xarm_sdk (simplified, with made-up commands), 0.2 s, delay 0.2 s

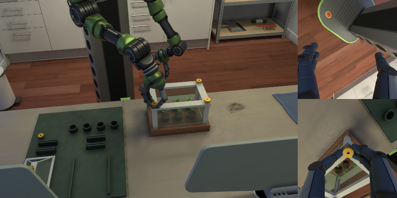R 568 -105 927, 0 0 -100, -91 -42 0, 18, tips 0 -18 146, 12 17 147, -12 17 147. L 78 218 704, -28 -20 -94, -77 -53 34, 126, tips 0 75 145, 12 -74 147, -12 -74 147. Base. Camera 1292 -554 1640, -67 39 -63, 52 85 -3
right.set_servo_cartesian([567.9, -104.9, 927.1, 179.9, 0.0, -65.3])
right.set_gripper_position(122)
right.move_thumb(0.0, -18.2, 145.7)
right.move_index(11.5, 16.6, 146.6)
right.move_middle(-11.5, 17.4, 147.1)
left.set_servo_cartesian([78.4, 217.6, 703.9, 160.0, -0.1, -55.4])
left.set_gripper_position(850)
left.move_thumb(0.0, 75.2, 145.4)
left.move_index(11.5, -74.1, 146.5)
left.move_middle(-11.5, -74.1, 146.5)
base.move(0.0, 0.0, 0.0)

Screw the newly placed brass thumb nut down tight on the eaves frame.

right.set_servo_cartesian([567.9, -104.7, 930.3, 179.6, -0.1, -25.7])
right.set_gripper_position(201)
right.move_thumb(0.0, -23.9, 145.6)
right.move_index(11.5, 22.5, 146.7)
right.move_middle(-11.5, 23.3, 147.1)
left.set_servo_cartesian([78.3, 217.7, 703.8, 160.0, -0.1, -55.4])
base.move(0.1, 0.0, 0.0)
